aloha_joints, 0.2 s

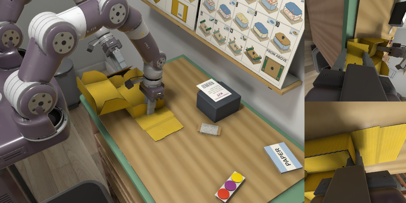R joints -10 40 34 80 3 35 8, 429 -116 26, -17 0 -99, 0 -100 0, 7. L joints 18 40 41 79 63 51 -72, 456 159 55, 11 -69 -71, -4 -72 70, 51. Torso joints 758. Base. Camera 43 -857 814, 35 66 -67, 85 -52 -6
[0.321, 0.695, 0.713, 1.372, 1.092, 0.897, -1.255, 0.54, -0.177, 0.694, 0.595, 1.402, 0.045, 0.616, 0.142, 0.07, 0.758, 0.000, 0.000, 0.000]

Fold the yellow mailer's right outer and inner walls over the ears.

[0.252, 0.621, 0.724, 1.427, 1.121, 0.845, -1.221, 0.53, -0.174, 0.718, 0.597, 1.386, 0.056, 0.613, 0.127, 0.00, 0.757, 0.000, 0.000, 0.000]
